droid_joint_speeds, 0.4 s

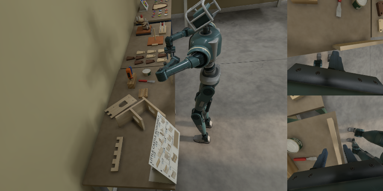R joints 58 41 -65 117 70 -103 -36, 388 -149 197, 0 0 -100, -97 -25 0, 50. L joints 84 44 -108 141 48 -70 103, 317 86 184, 31 -24 -92, -9 -97 22, 0. Torso joints 493. Base. Camera -155 1554 1386, 36 -64 -68, -92 -34 -17

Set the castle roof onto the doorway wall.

[-0.04, -0.11, -0.07, -0.03, -0.10, 0.03, 0.07, 0.54, 0.00, 0.00, 0.00, 0.00, 0.00, 0.00, 0.00, 1.00, 0.000, 0.000, 0.000, 0.000]
